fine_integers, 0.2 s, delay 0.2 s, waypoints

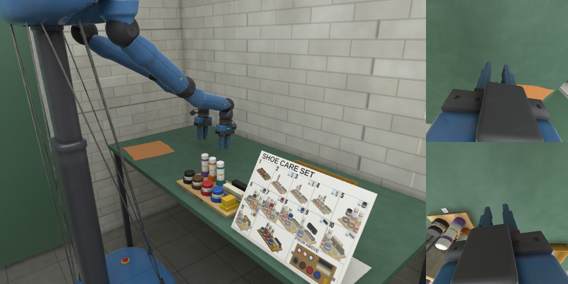R 608 -111 96, -12 0 -99, 99 -2 -12, 26. L 613 91 97, -12 0 -99, -99 1 12, 26. Base. Camera -382 -1318 680, 57 75 -33, 79 -61 -3
60781,-11148,9612,-21806,-21399,1367,2648,61289,9114,9699,21447,-21752,-1290,2644,0,0,0

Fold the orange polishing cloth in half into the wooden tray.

60768,-11149,9532,-21853,-21455,1172,2648,61383,9120,9627,21498,-21803,-1140,2644,-1629,9475,-1
